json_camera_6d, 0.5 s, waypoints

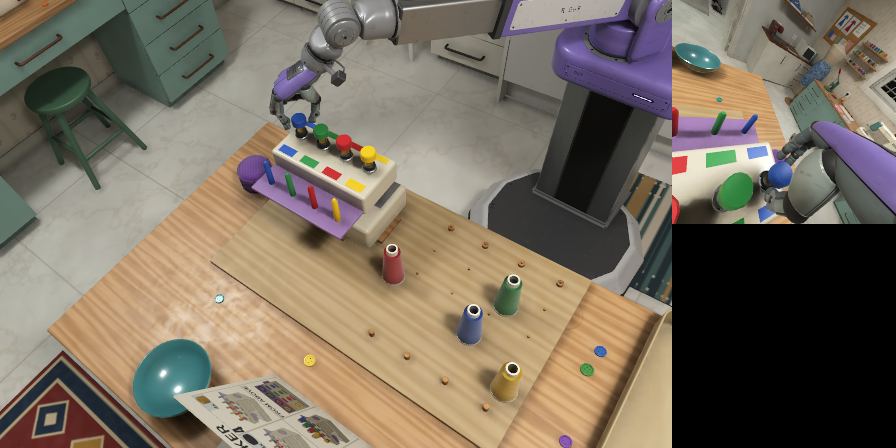R -78 -220 1130, 13 57 82, -99 15 5, 38, tips 15 21 122, 24 74 123, 7 74 123, -8 31 77, -18 32 69. Base. Camera 1037, -11 -57 -81
{"arm": {"position": [-0.078, -0.220, 1.130], "rotation": [0.096, 0.811, -0.577, -0.987, 0.151, 0.048], "gripper": 0.038, "thumb": [0.015, 0.021, 0.122], "index": [0.024, 0.074, 0.123], "middle": [0.007, 0.074, 0.123], "ring": [-0.008, 0.031, 0.077], "little": [-0.018, 0.032, 0.069]}, "base": [0.000, 0.000, 0.000]}

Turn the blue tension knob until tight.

{"arm": {"position": [-0.079, -0.221, 1.129], "rotation": [0.913, 0.260, -0.314, -0.390, 0.779, -0.490], "gripper": 0.033, "thumb": [0.015, 0.025, 0.122], "index": [0.024, 0.071, 0.123], "middle": [0.006, 0.069, 0.123], "ring": [-0.008, 0.031, 0.077], "little": [-0.018, 0.032, 0.070]}, "base": [0.000, 0.000, 0.000]}
